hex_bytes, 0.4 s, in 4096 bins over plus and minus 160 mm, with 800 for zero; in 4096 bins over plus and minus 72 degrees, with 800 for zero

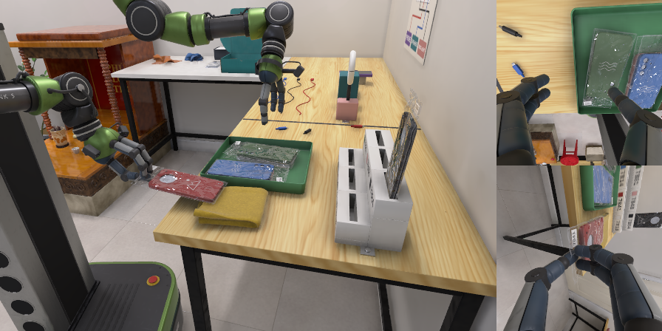R -245 352 637, 81 54 -22, 52 -84 -14, 0, tips 0 -10 145, 12 2 139, -12 2 139. L 53 291 848, 0 100 0, -38 0 -93, 87, tips 0 53 145, 12 -52 147, -12 -52 147. Base. Camera 1203, -2 47 88, 100 4 0

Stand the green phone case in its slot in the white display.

7FCAD469876B9046FAFFF8008008008008008008008008008008008008008008004E9800800800800800800800800800800800800
